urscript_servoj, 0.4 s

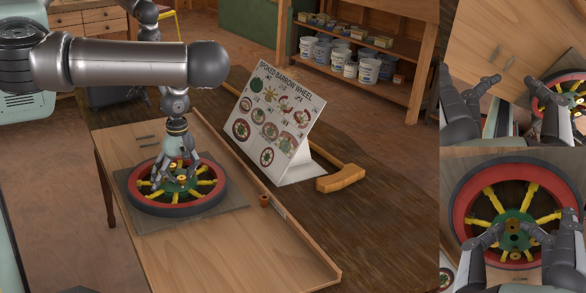R joints 89 23 -114 112 -68 -11 -2, 423 -93 849, 2 -2 -100, -100 1 -2, 21, tips 0 -21 145, 23 87 141, 0 18 146, -23 79 145. L joints 109 48 -126 118 -64 2 -84, 453 258 925, 0 -1 -100, 50 -86 1, 40, tips 0 29 145, 23 -103 129, 0 -28 146, -23 -103 129. Torso joints 775. Base. Camera 84 -1168 1587, 34 80 -49, 92 -40 0
servoj([1.5547, 0.4049, -1.9930, 1.9515, -1.1909, -0.1946, -0.0408]) # right
rq_move(213) # right
set_thumb([0.000, -0.021, 0.145]) # right
set_index([0.023, 0.087, 0.141]) # right
set_middle([0.000, 0.018, 0.146]) # right
set_ring([-0.023, 0.079, 0.145]) # right
servoj([1.9093, 0.8391, -2.2078, 2.0579, -1.1252, 0.0307, -1.4596]) # left
rq_move(175) # left
set_thumb([0.000, 0.029, 0.145]) # left
set_index([0.023, -0.103, 0.129]) # left
set_middle([0.000, -0.028, 0.146]) # left
set_ring([-0.023, -0.103, 0.129]) # left
set_torso([0.775])
set_base([0.000, 0.000, 0.0000])

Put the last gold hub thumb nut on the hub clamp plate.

servoj([1.5521, 0.4051, -1.9939, 1.9556, -1.1900, -0.1994, -0.0371]) # right
rq_move(243) # right
set_thumb([0.000, -0.011, 0.141]) # right
set_middle([0.000, 0.002, 0.140]) # right
set_ring([-0.023, 0.078, 0.145]) # right
rq_move(174) # left
set_thumb([0.000, 0.030, 0.145]) # left
set_ring([-0.023, -0.103, 0.128]) # left
